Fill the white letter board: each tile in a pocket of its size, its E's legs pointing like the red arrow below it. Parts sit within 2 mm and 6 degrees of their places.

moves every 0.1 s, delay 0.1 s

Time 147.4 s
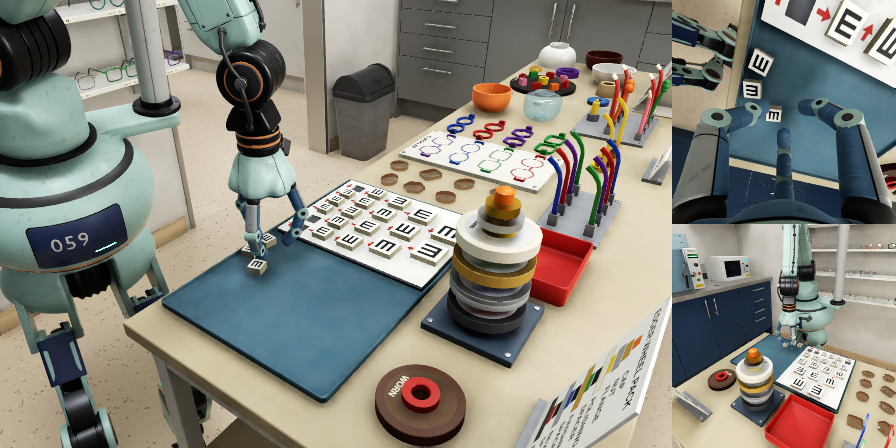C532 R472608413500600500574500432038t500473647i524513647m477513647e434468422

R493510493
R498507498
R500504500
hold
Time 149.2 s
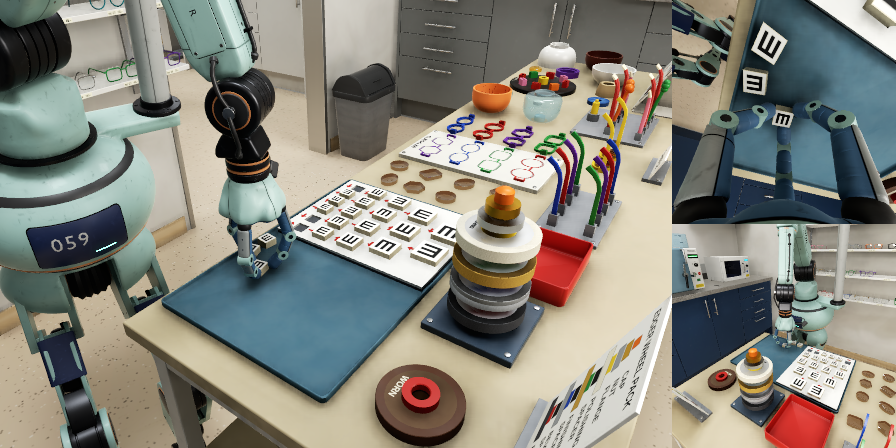C532 R471615411500600500575500434022t500481646i517510646m484509646e437472419

hold
R500497500
R500493500
R500488500
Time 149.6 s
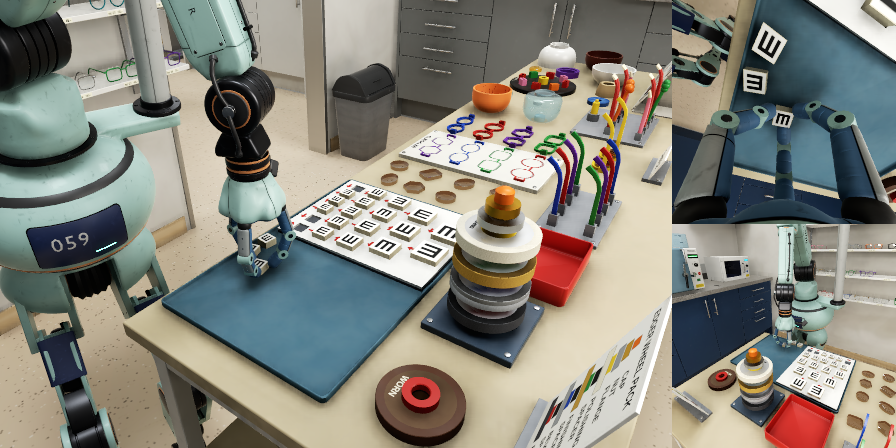C532 R471613411500600500575500434021t500482646i517510646m484509646e436471420

R500485501
R502485505
R506487510500501500500
R512491520500503500500
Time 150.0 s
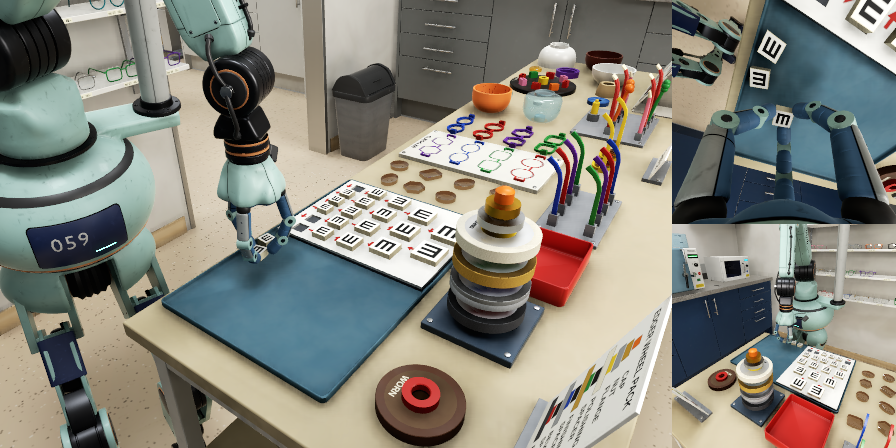C532 R472607413500600500575500434021t500482646i517510646m484509646e433467423

R516496530500505501500
R522499540500507501500
R527500547500508500500
R526501547500508499500
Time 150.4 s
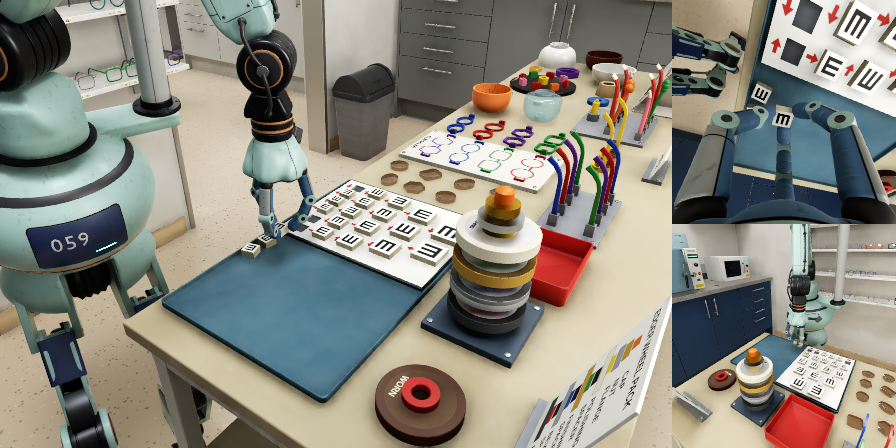C532 R481606430499600499568500427021t500482646i517510646m484509646e437468431

R523502542501507499500
R518504533501505500500
R513507524501504500500
R508508514
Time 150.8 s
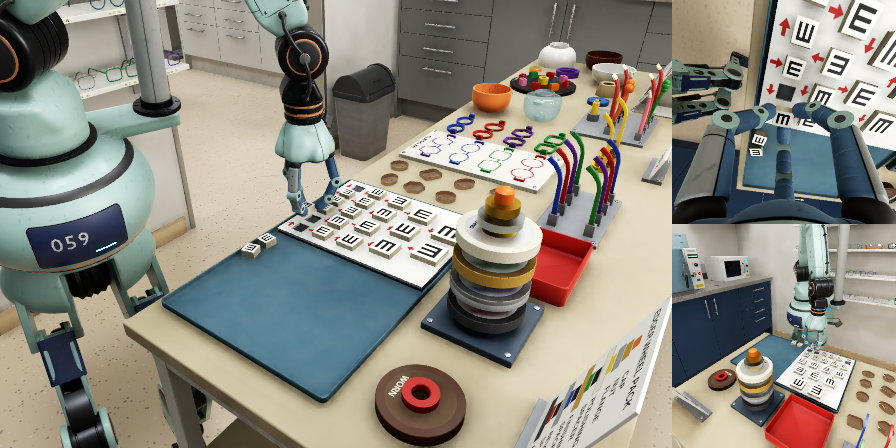C532 R489608445499600500562500421021t500482646i517510646m484509646e443471439

R503508506i490492495m509495496
R501507501
R500506500
hold
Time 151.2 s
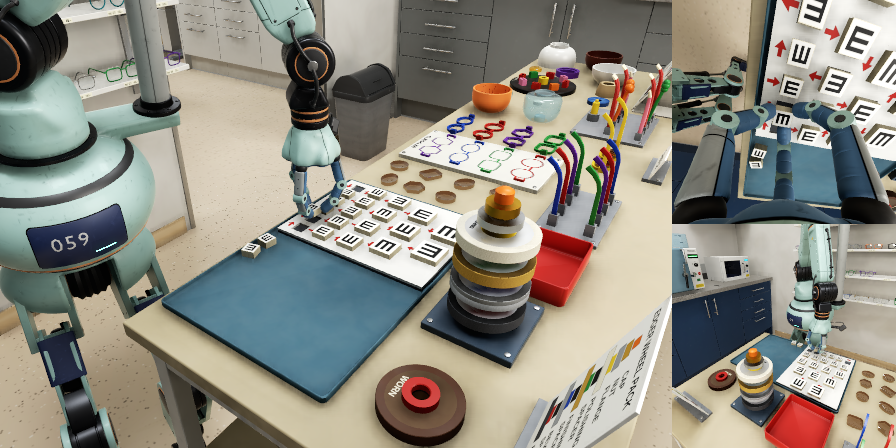C532 R490611447500600500561500421021t500481646i517509646m484509646e446474440

hold
hold
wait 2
R500502499500501500500
R500504499500502500500
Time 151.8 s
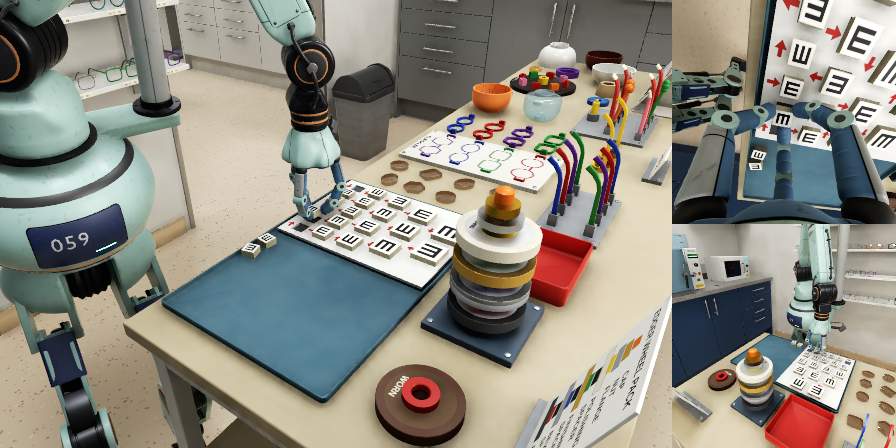C532 R490611447500600500561500421021t500481646i517509646m484509646e446474440

R500504499
R500504500
R500503500
R500502500t500506497i492495496m507497497
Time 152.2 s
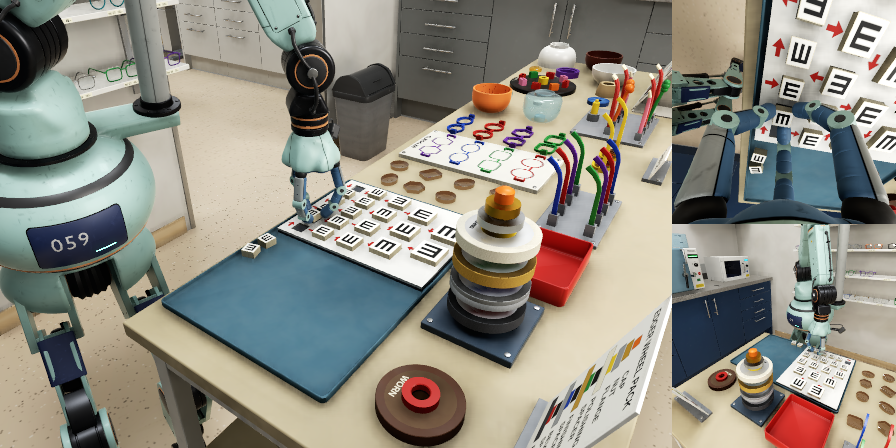C532 R490613447500600500560500420021t500481646i517509646m484509646e447475440

Rt500502499i497498499m502499499
Rt500499500i501500500m499500500
Rt500497500i503502500m497502500
Rt500496500i504502500m496502500
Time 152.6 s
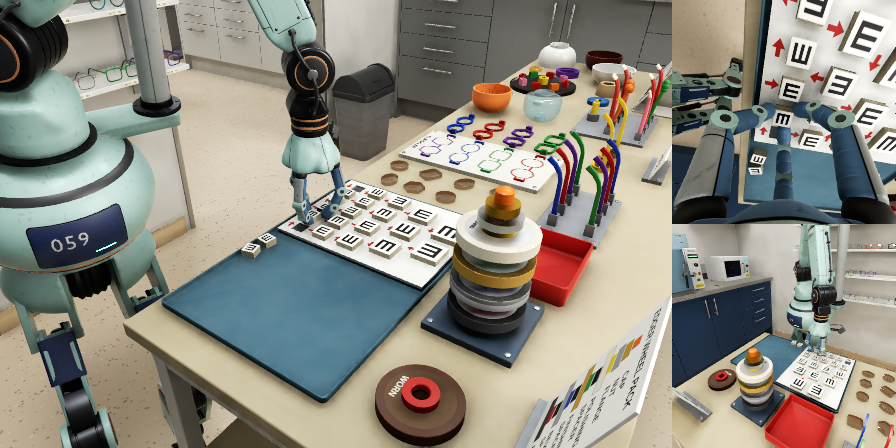C532 R490613447500600500560500420024t500480647i518510647m483509646e447475440

Rm497502500
hold
Rt500499500i501500500
hold
R501499500
hold
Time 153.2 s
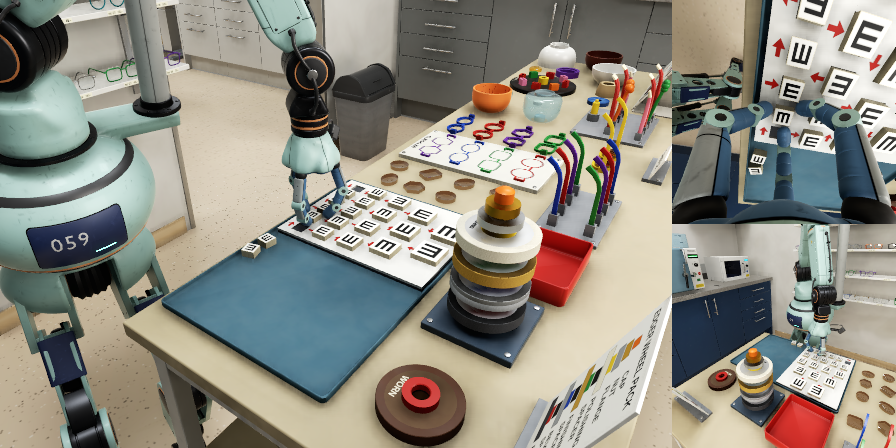C532 R490613447500600500560500420031t500476647i521512646m480512646e447475440

R500499500
Ri500501500
Rm499501500
Rt500499500
R500499500
R500497500
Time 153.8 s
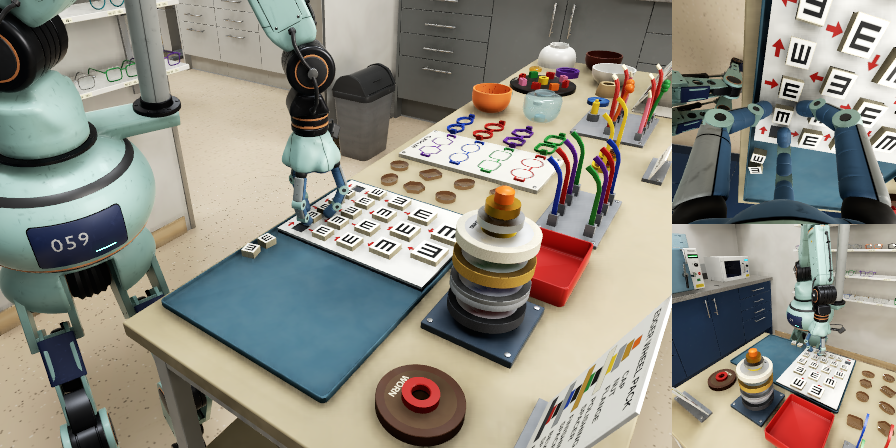C532 R490613447500600500560500420033t500475647i521512647m479512646e447475440

R500494500
R500490500
R499486499t500499500i501501500m498501500
R495486496500501500500
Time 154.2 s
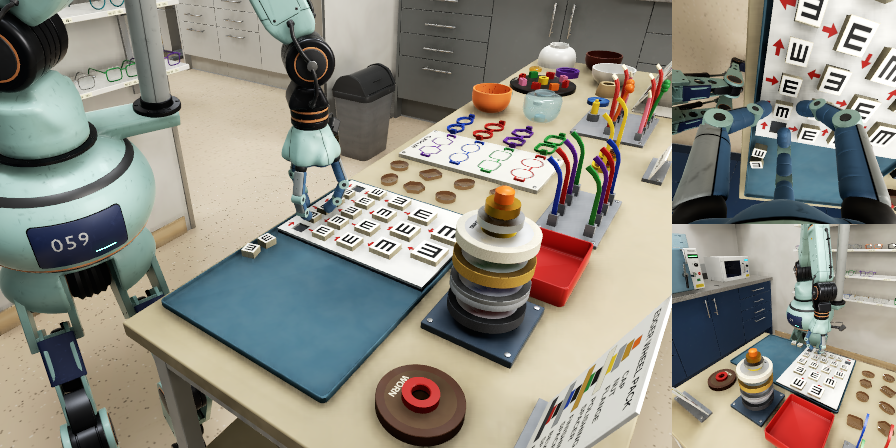C532 R490609447500600500560500420034t500475647i522512647m479512646e444472440

R490488491500502500500t500499500
R482493483500503500500
R475498476500504500500
R471504472500504500500
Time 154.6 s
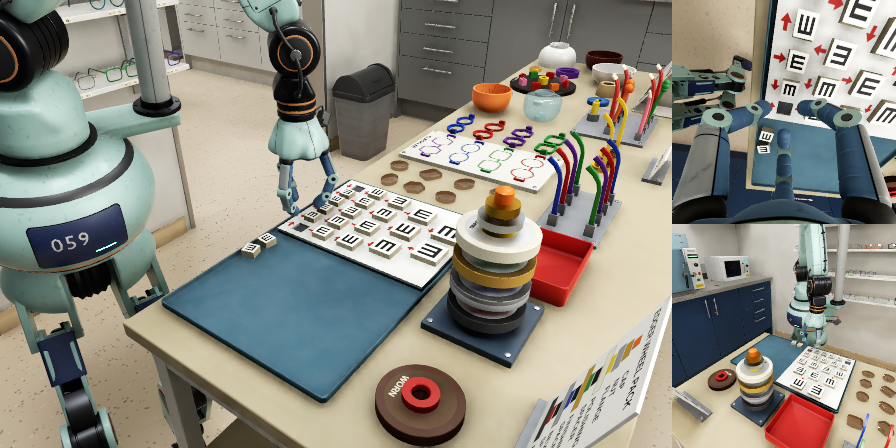C532 R482605440500600500556500417036t500474647i522513647m477513646e438468436

R471508472499504501500
R476511477499504501500
R484512485500503500500
R492510493
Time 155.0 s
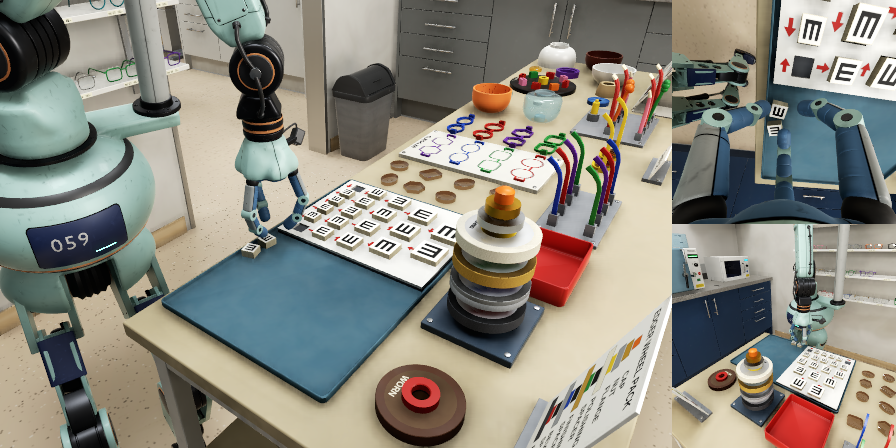C532 R472610430500600500552500414036t500474647i522513647m477513646e436468430

R497507497
hold
R500501500
hold
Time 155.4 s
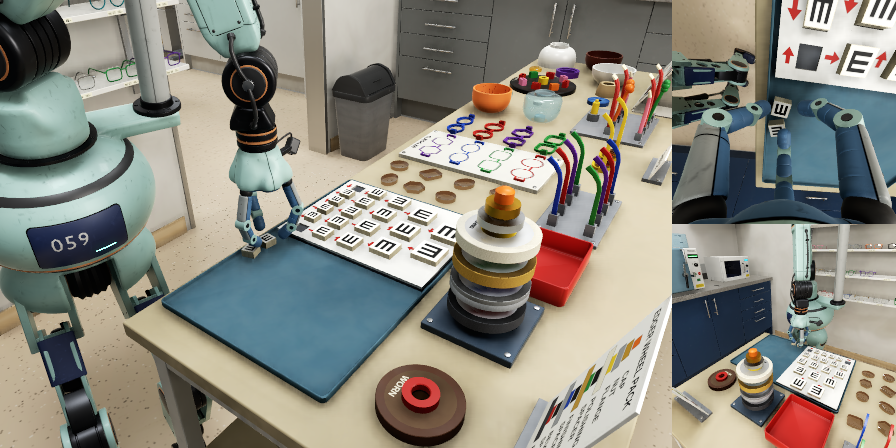C532 R472611429500600500552500414036t500474647i522513647m477513646e437469429

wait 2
R501500501500486500500
R502500501500473500500
R502502501500480500500
R501503500
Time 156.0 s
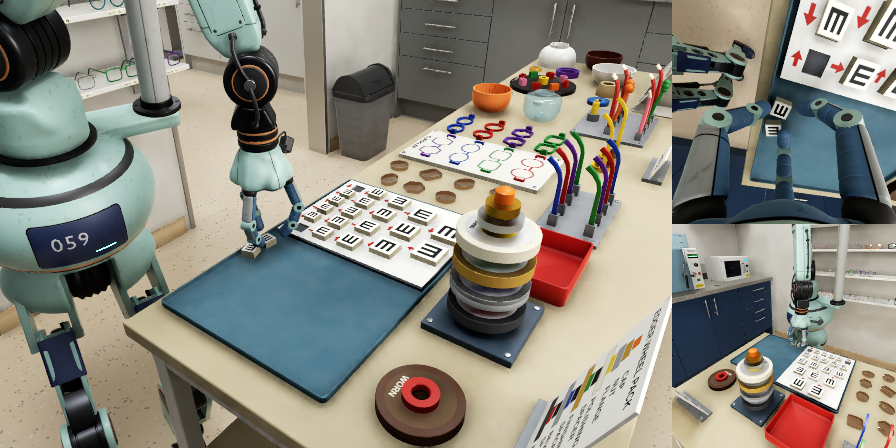C532 R472612429500600500568500427036t500474647i522513647m477513646e438469429

R500503500
R500502500
hold
R501501499
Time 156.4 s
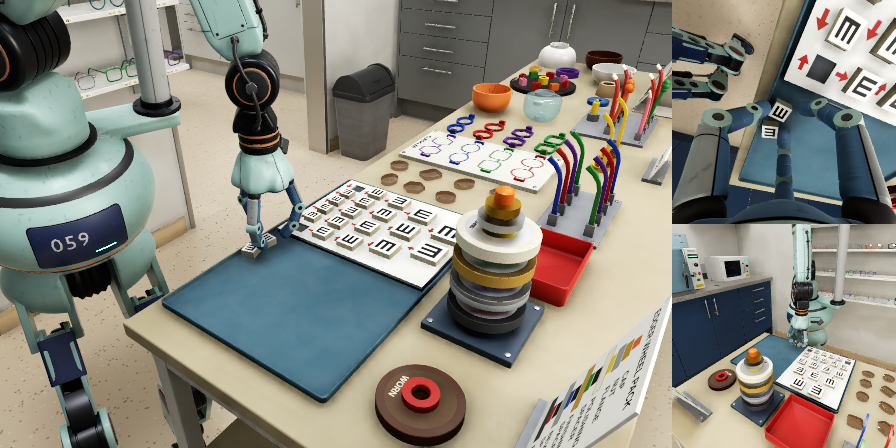C532 R472613429500600500572500431036t500474647i522513647m477513646e439470429

R502502498
R502502498
R502501497
R503501497
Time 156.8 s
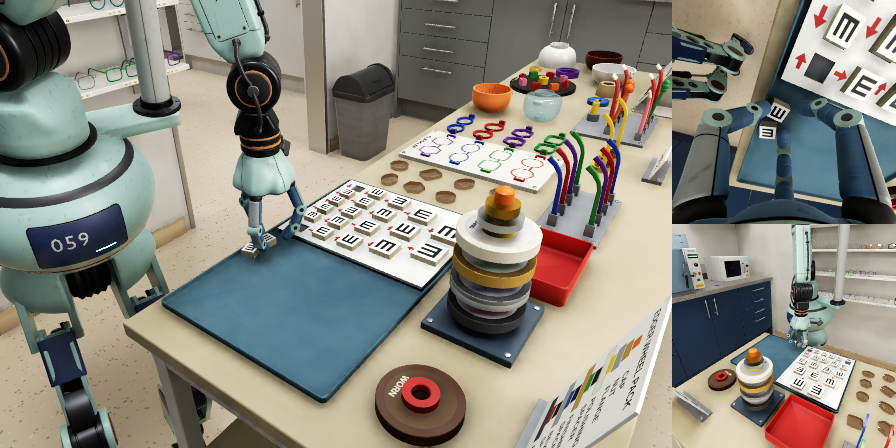C532 R473613429500600500572500430036t500474647i522513647m477513646e439470429

R503501497
R503502498
R503502498
R503502498
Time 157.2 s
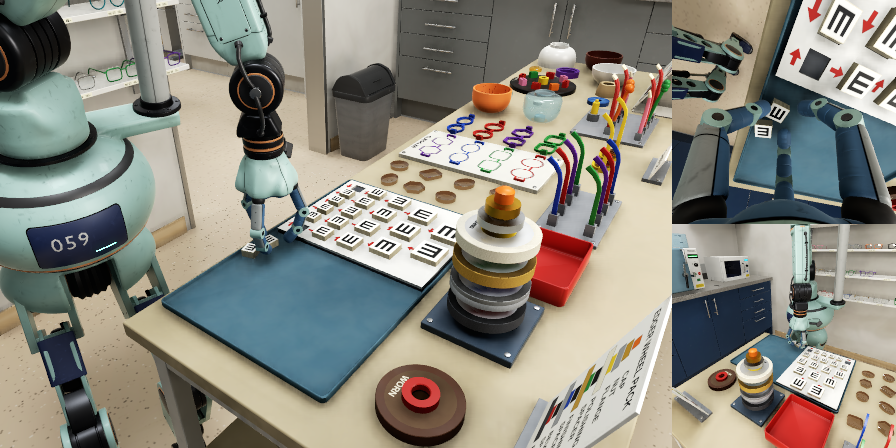C532 R474614427500600500572500430036t500474647i522513647m477513646e440471428

R502502498
R501500499
R499496500
R498493502
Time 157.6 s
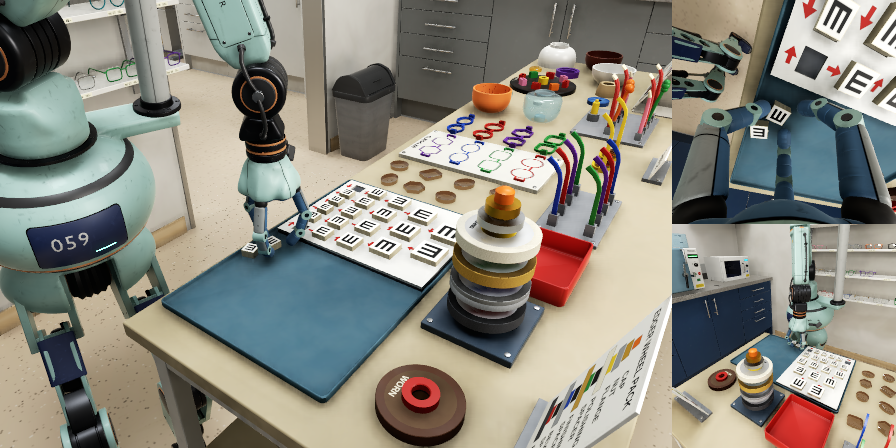C532 R475614427500600500572500430036t500474647i522513647m477513646e440471428

R498493501
R498495500
hold
R499499500
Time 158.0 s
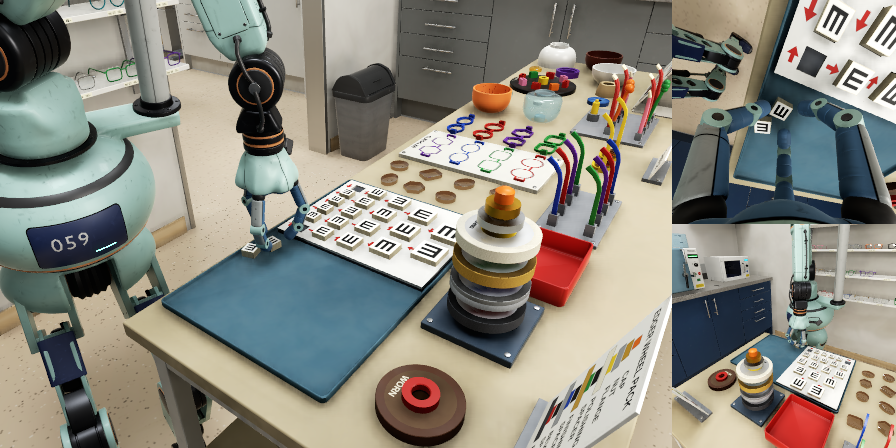C532 R474612427500600500572500430036t500474647i522513647m477513646e438469428

hold
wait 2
R500501499500501500500t500502499i498498499m502499499
R500501499500503500500t500506498i493496497m506496498
R500501500500510500500t500501500i498499500m501499500
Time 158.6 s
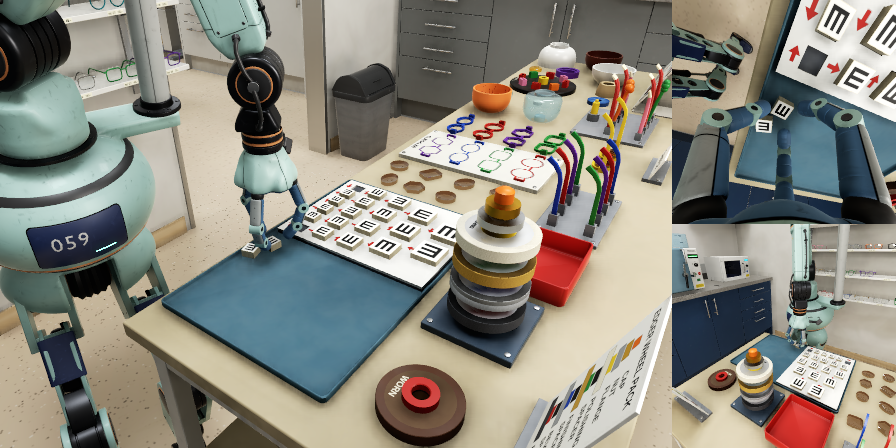C532 R474612427500600500571500430034t500475646i521512646m478513646e438470428

R500500500499515500500t500503499i496498499m504498499
R500500499499511500500t500498501i503502501m498501501
R500500500500506500500i503501501
R500500500
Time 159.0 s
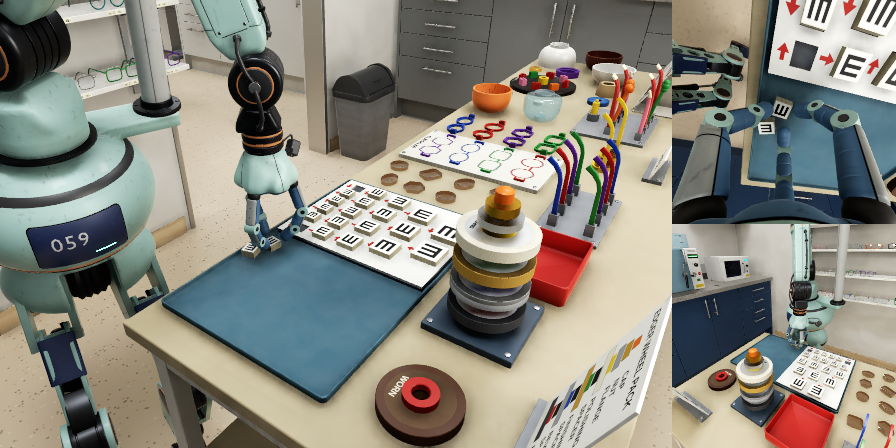C532 R474612427500600499559499419029t500477646i519511645m480511645e438470428

Rm499501501
hold
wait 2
R500503500
R501505500
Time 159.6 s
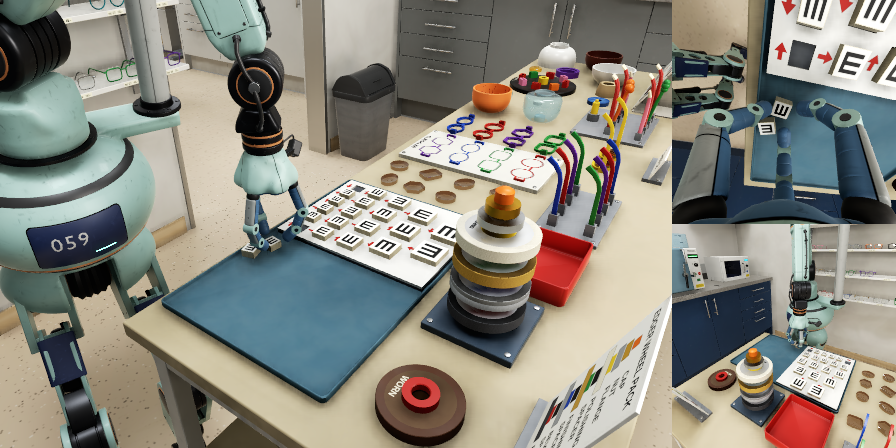C532 R474612427500600500558500418033t500476646i521512646m478513647e439470428

R501506500
R500506500t500504500i496498500m504497500
hold
R500502500t500504500i496498500m504497500
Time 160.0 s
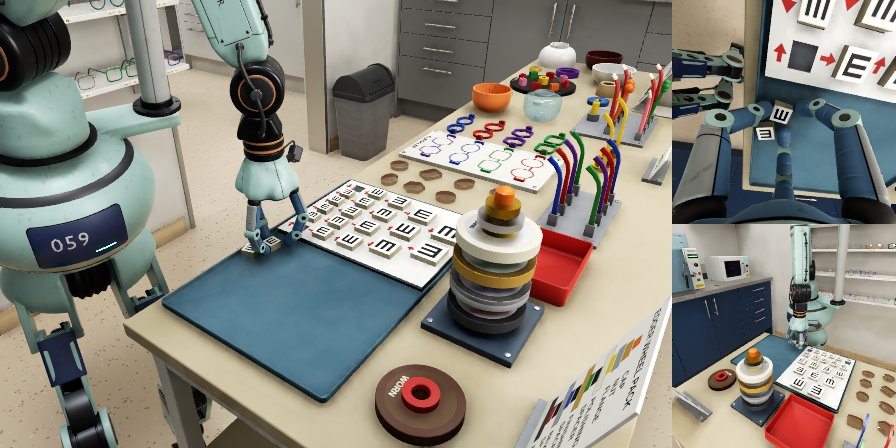C532 R474614427500600500558500418028t500478646i519511647m481511647e440471428

Ri498499500m504498500
Rt500502499i496498498m504498498
Rt500503499i495497498m504498498
hold
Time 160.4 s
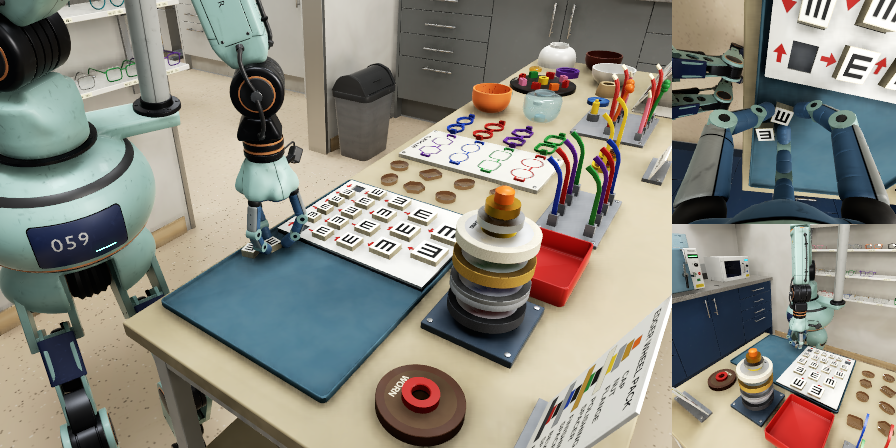C532 R474615427500600500558500418023t500479646i518511646m484509646e441472428

Rt500505498i494496497m504498498
Rt500506498i493495497m505497498
R500499500m506497498
R500496500t500506498
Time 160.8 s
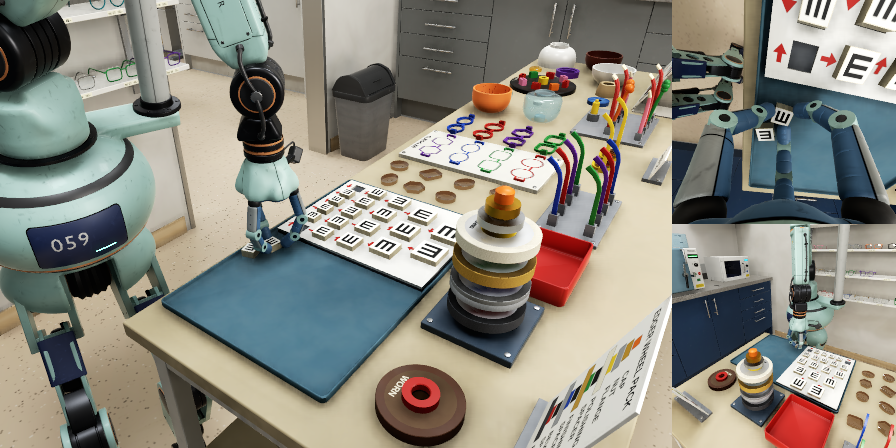C532 R474615427500600500558500418022t500480646i517510646m485509646e440471428

R500493500i493494497
R500489500
R500485500
R503484504500498500500
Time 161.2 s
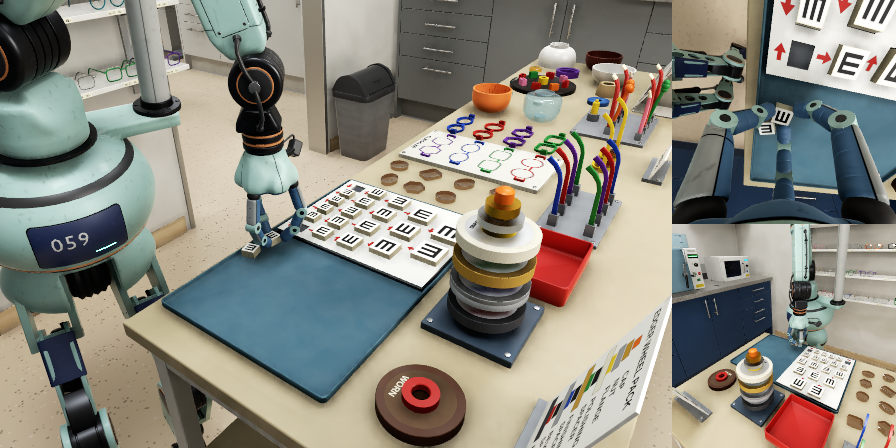C532 R474610427500600499558500418022t500480646i518510646m485509646e437468429

R508487509500496500500
R515492516500494500500
R520497522501493500500
R520503523501493500500
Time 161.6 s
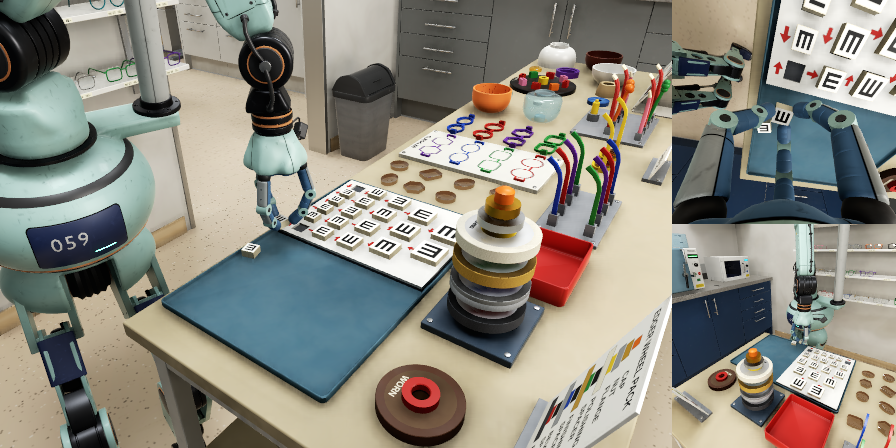C532 R480606433500600500564500423022t500480646i518510646m485509646e437467433

R517507519500493500500
R510509511
R504509505500498500500
R501507501
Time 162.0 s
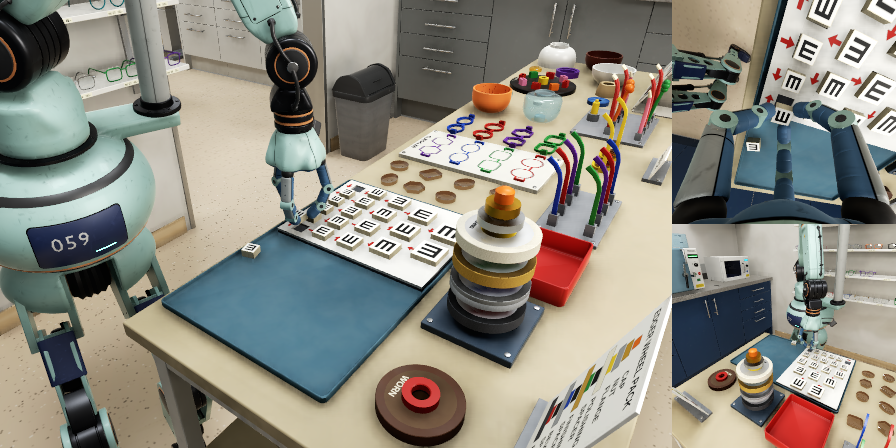C532 R485609439500600500569500428022t500480646i518510646m485509646e442471436

R500505500
hold
hold
hold
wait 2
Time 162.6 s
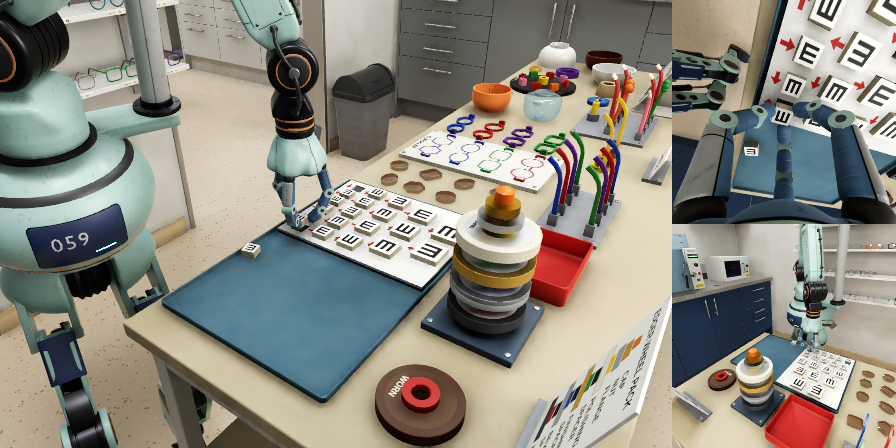C532 R485611439500600500569500428022t500480646i518510646m485509646e443472435

R500502500500502500500
R500504500500503500500
R501505500
R501504500t500505498i494495497m503498498
R500503500t500502499i498498499m501499499
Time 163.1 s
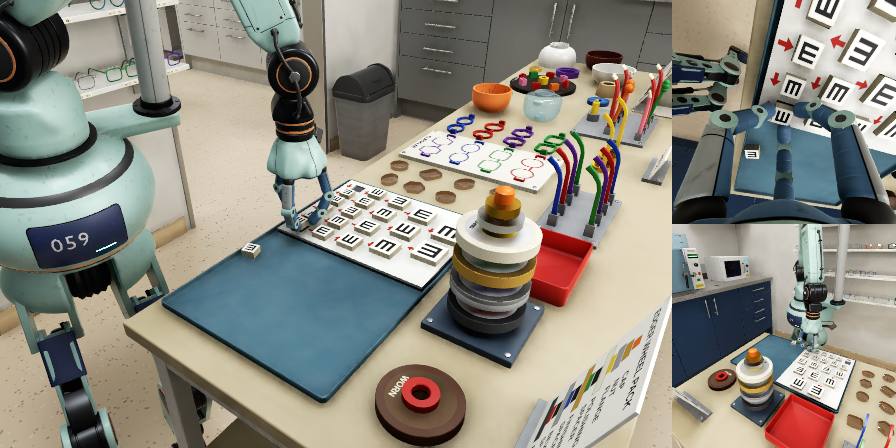C532 R485612439500600500568500426022t500480646i518510646m485509646e444473435

Rt500499500i501501500m499501500
Rt500497500i503502500m497502500
Rt500495500i504502500m496502500
Rt500496500
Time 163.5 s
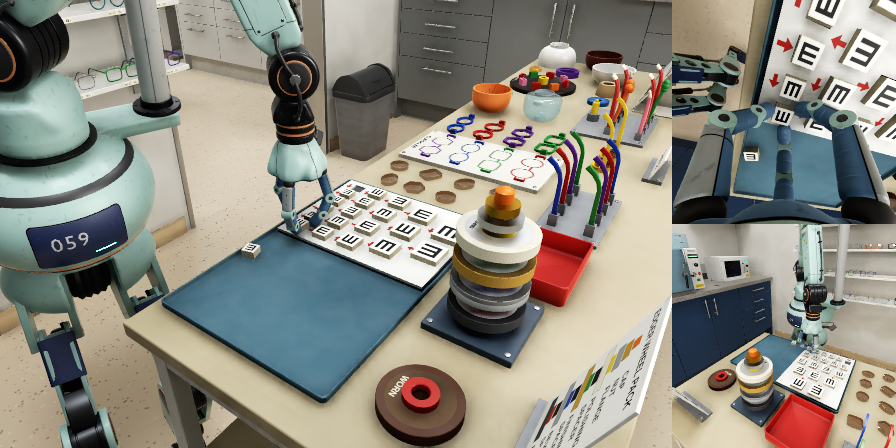C532 R485613439500600500568500426027t500478646i520511647m483510646e444473435

R500499500t500498500i501501500m496502500
hold
Rm498501501
hold
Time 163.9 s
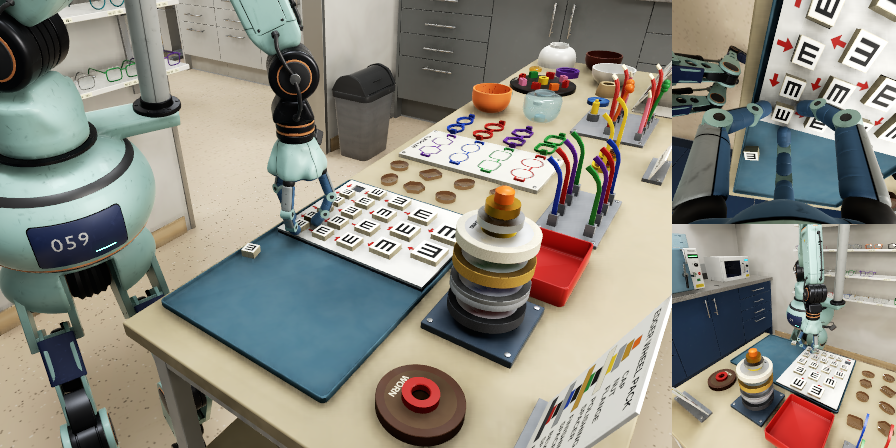C532 R485613439500600500568500426033t500475646i522513647m479512646e444473435

R500497500
R500494500
R500490500
R500487500t500498500i502501500m498501500
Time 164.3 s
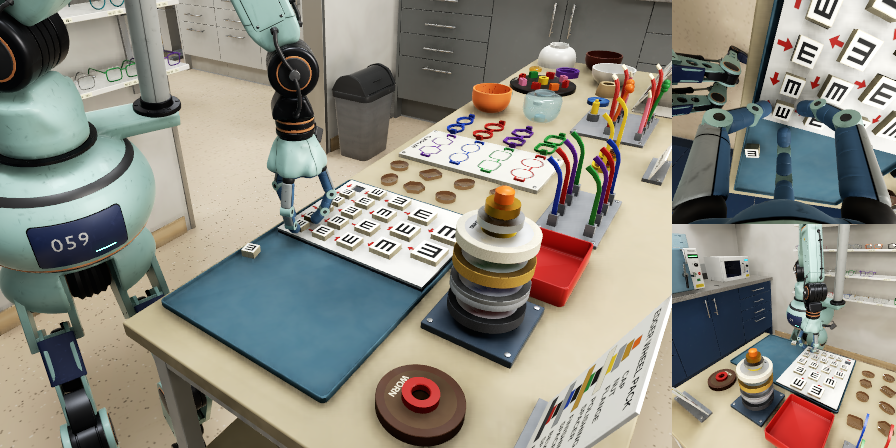C532 R485610439500600500568500426034t500475646i522513647m479512647e443471435

R498486498500496500500
R495487495500491500500
R491492492500483500500
R487496489500475500500
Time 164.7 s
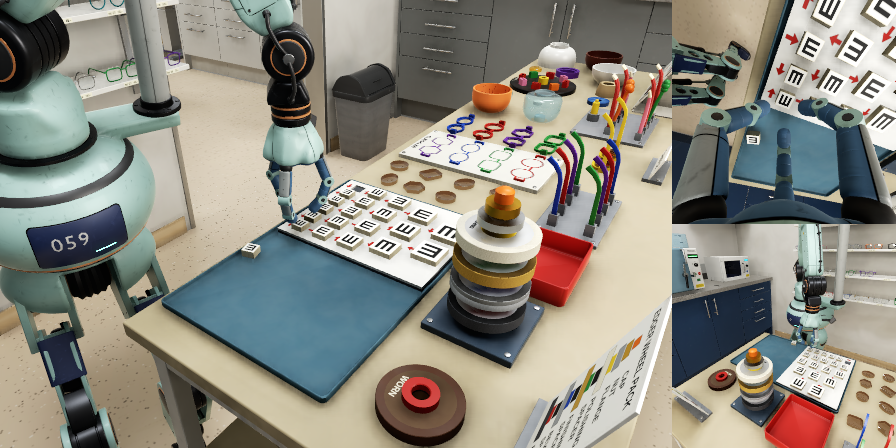C532 R483605437500600500577500436038t500473646i523514647m477513647e438467435

R483499485500467501500
R481500482500462501500
R479501480501458500500
R479502481501459500500
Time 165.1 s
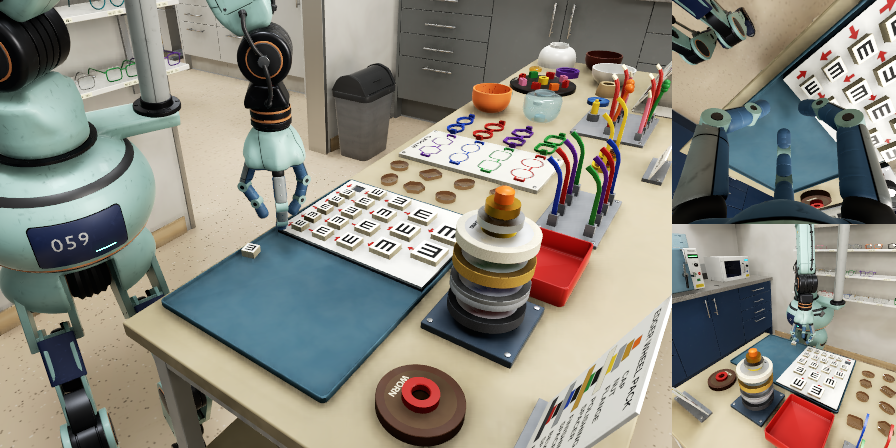C532 R476605431500600500598500479038t500473646i523514647m477513647e435466432

R481505483500463500500
R484509486499469500500
R488512490499477500500
R493512493500484501500
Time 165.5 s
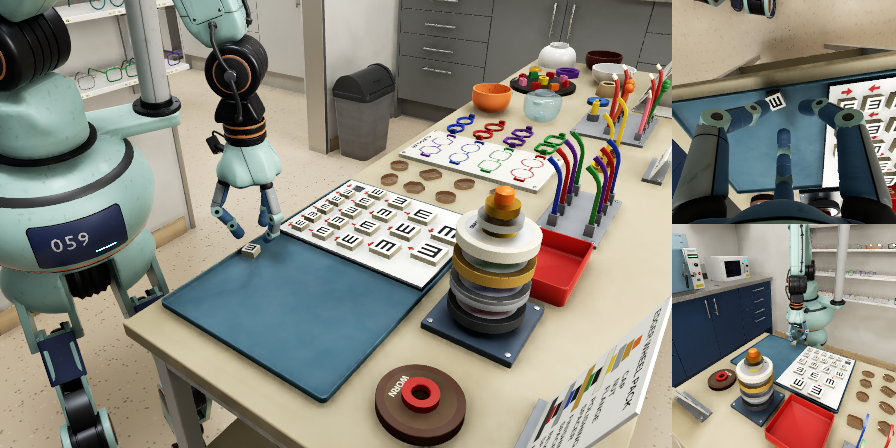C532 R467608423501600500594499533038t500473646i523514647m477513647e433466427

R496510496500492501500
R499507499
hold
R500501500
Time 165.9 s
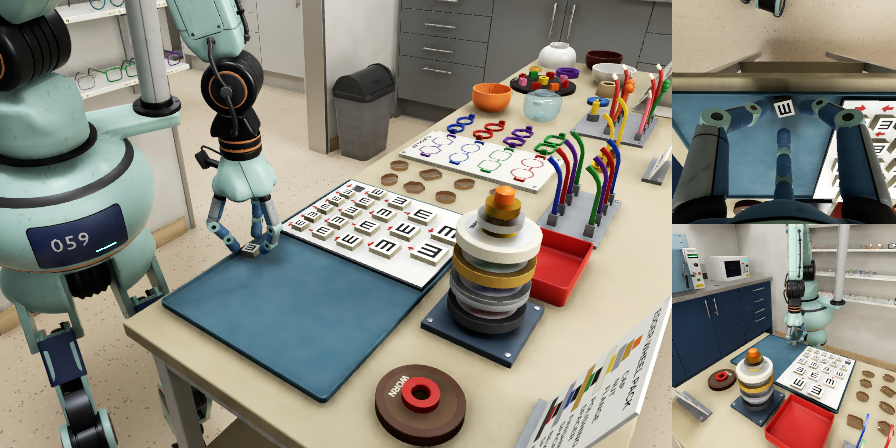C532 R466612422500600500592500540038t500473646i523514647m477513647e435468425

hold
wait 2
R500503500
R500506500
R500507500
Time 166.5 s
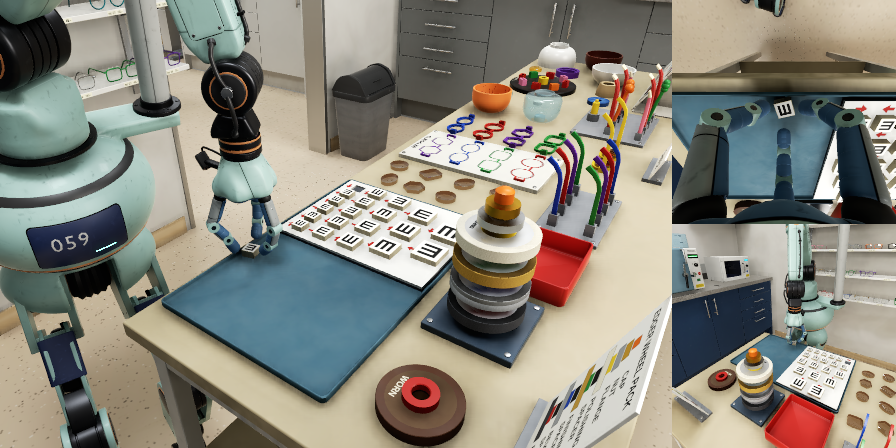C532 R466612422500600500592500540038t500473646i523514647m477513647e435468425

R500506500t500506500i495497500m506497500
R500504500t500503500i498499499m502499499
R500502500t500504499i494496498m507496498
R500501500t500505500i496497500m505497500
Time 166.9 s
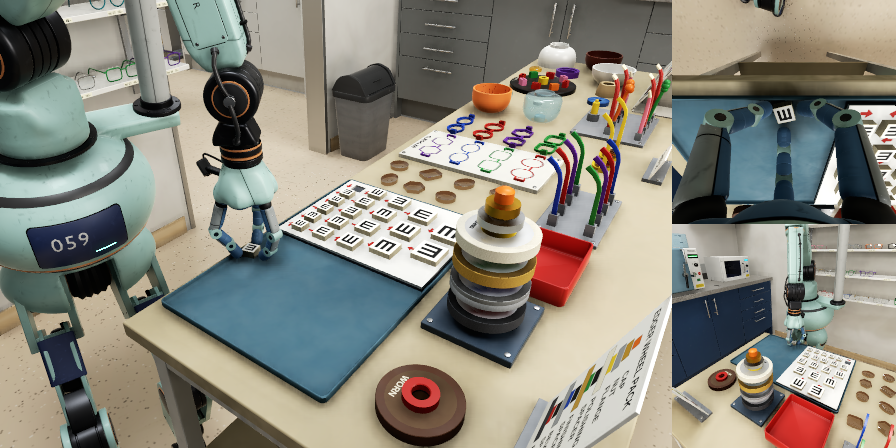C532 R466615422500600500592500540031t500477646i521512646m480512646e438470424

Ri493496501m503498501
Rt500499501i502501501m503498501
Rt500501499i499499499m501499499
Rt500505498i495496497m505497497
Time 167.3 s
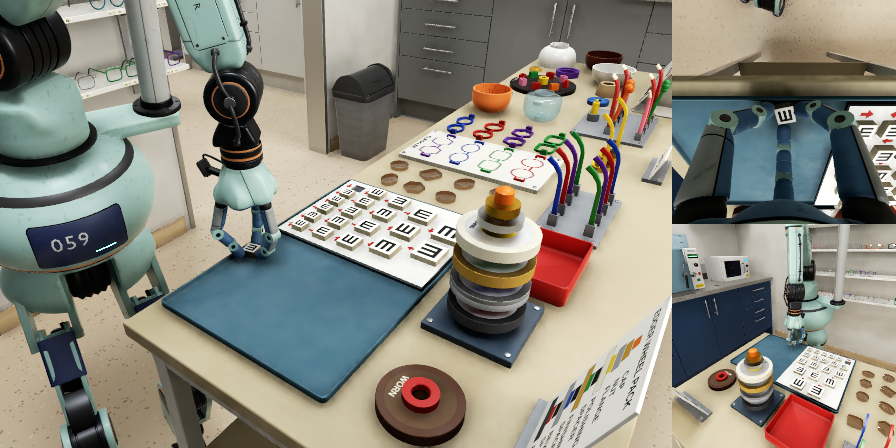C532 R466615422500600500592500540025t500479647i518511647m484509647e438470424

Rt500509496i490494495m508495495
Rt500509497i489493495m509495496
Rt500508497i491493495
Rm506497497
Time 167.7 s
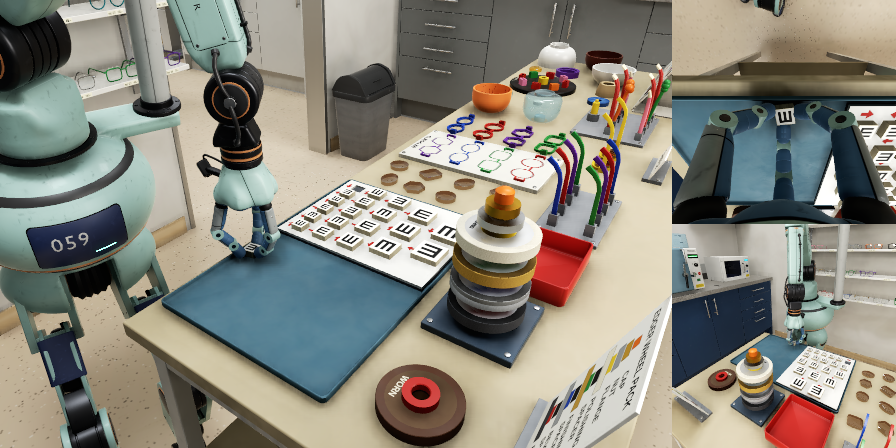C532 R466615422500600500592500540018t500482646i516511646m488506644e438470424

R500496500i492492495m505499498
R500492500m505500498
R500488500
R500485501500499500500
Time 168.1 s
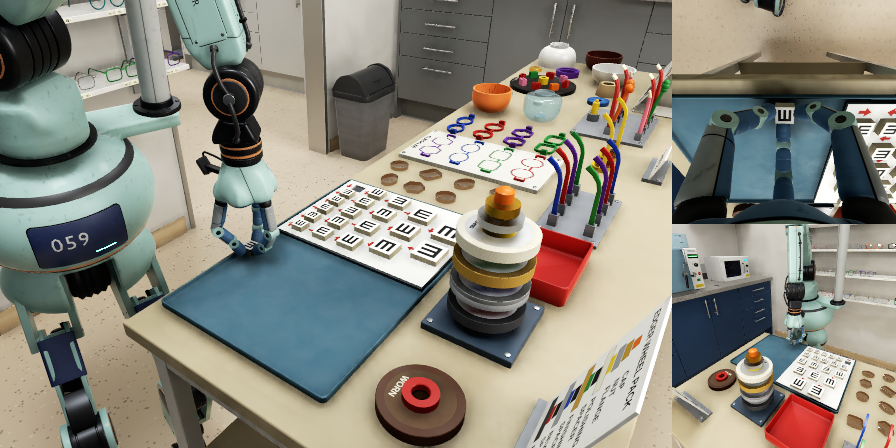C532 R466613422500600500592500540017t500482646i516511646m489506644e435468425

R503485504500497500500
R508486509500493500500i492491495
R516491518500487500500
R523496526500480500500
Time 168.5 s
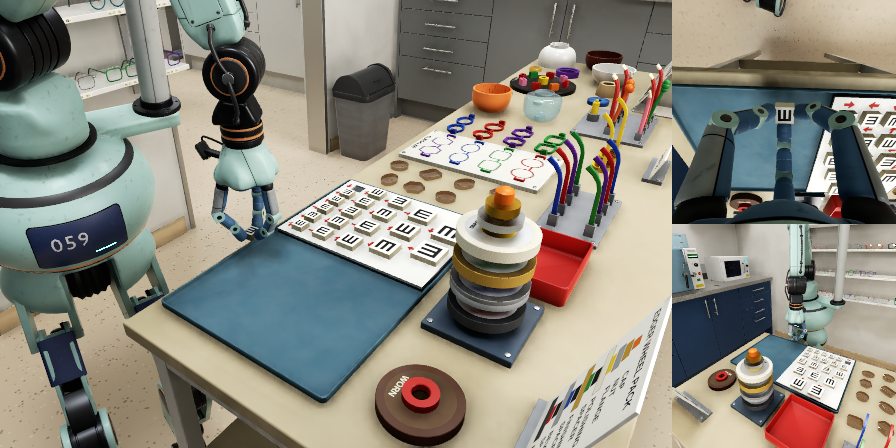C532 R469606425500600500588500547017t500482646i516511646m490506644e433465429

R531499535500473500500
R537500542501468500500
R540501547501465500500
R541500547501465499500i493490495m503498498
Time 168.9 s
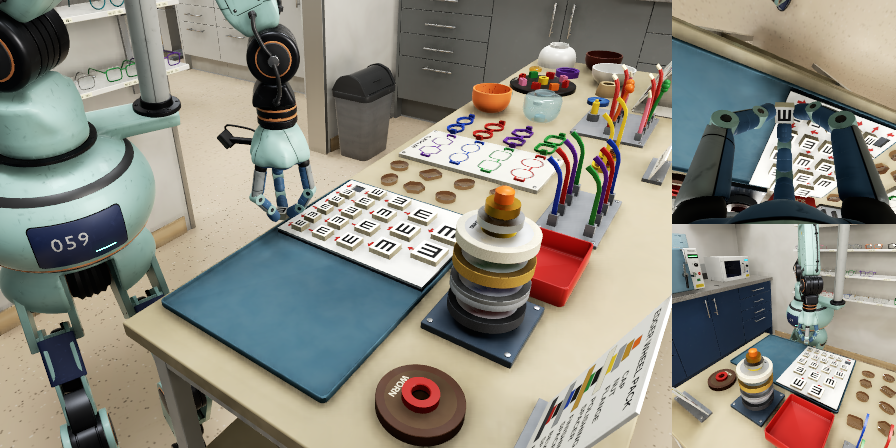C532 R483606442499600500561500579017t500482646i516510646m490507644e440469438

R541500547500464499500
R541500547500464500500
R538501544501467500500
R534502539501471499500
